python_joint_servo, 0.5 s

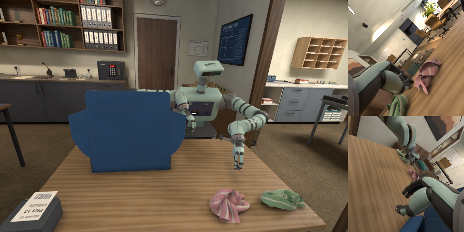R joints 98 84 -59 137 103 -83 81, 455 -155 163, 0 0 -100, 91 42 0, 30, tips 13 18 104, 17 61 105, 3 60 105. L joints 94 38 -68 81 48 -63 83, 724 10 104, 41 -11 -91, -88 23 -42, 0, tips 12 -36 103, 19 -41 105, 4 -41 105. Torso joints 135. Base. Camera 1302 -373 566, -93 14 -35, 13 99 5
right.servo_j([1.709, 1.467, -1.031, 2.390, 1.804, -1.454, 1.418])
right.gripper.move(0.030)
right.move_thumb(0.013, 0.018, 0.104)
right.move_index(0.017, 0.061, 0.105)
right.move_middle(0.003, 0.060, 0.105)
left.servo_j([1.642, 0.668, -1.186, 1.421, 0.838, -1.102, 1.443])
left.gripper.move(0.000)
left.move_thumb(0.012, -0.036, 0.103)
left.move_index(0.019, -0.041, 0.105)
left.move_middle(0.004, -0.041, 0.105)
torso.move(0.135)
base.move(0.000, 0.000, 0.000)

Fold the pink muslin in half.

right.servo_j([1.919, 1.524, -0.952, 2.381, 2.051, -1.578, 1.438])
right.gripper.move(0.029)
left.servo_j([1.776, 0.747, -1.126, 1.540, 0.970, -1.254, 1.457])
left.move_thumb(0.011, -0.038, 0.101)
left.move_middle(0.004, -0.040, 0.105)
torso.move(0.092)
